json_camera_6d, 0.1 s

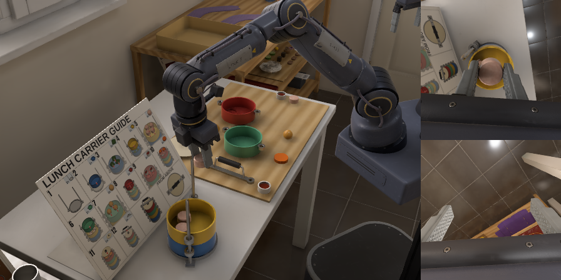R 716 -420 1691, 1 82 58, -88 28 -39, 110. L -20 42 1096, 15 72 67, 68 42 -60, 34. Base. Camera 918, -1 -82 -58
{"right": {"position": [0.716, -0.420, 1.691], "rotation": [0.481, 0.500, -0.720, -0.877, 0.284, -0.388], "gripper": 0.110}, "left": {"position": [-0.020, 0.042, 1.096], "rotation": [0.719, -0.548, 0.428, 0.679, 0.419, -0.603], "gripper": 0.034}, "base": [0.000, 0.000, 0.000]}

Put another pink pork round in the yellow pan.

{"right": {"position": [0.716, -0.420, 1.691], "rotation": [0.481, 0.501, -0.720, -0.877, 0.284, -0.388], "gripper": 0.110}, "left": {"position": [-0.028, 0.050, 1.083], "rotation": [0.719, -0.544, 0.432, 0.679, 0.420, -0.602], "gripper": 0.030}, "base": [0.000, 0.000, 0.000]}
